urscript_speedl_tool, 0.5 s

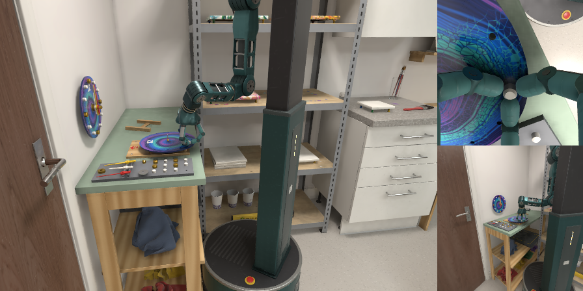R -126 435 1093, 0 100 0, 62 0 -78, 15, tips 0 -16 136, 14 8 136, -13 8 136. Base. Camera 1330, 0 38 93, 100 0 0

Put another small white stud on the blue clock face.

speedl(in_tool([-0.048, 0.062, -0.057, 0.00, 0.00, -0.22]), a=5)
rq_move(205)
set_thumb([0.000, -0.007, 0.002])
set_index([0.005, 0.003, 0.000])
set_middle([-0.005, 0.004, 0.000])
set_base([0.000, 0.000, 0.000])
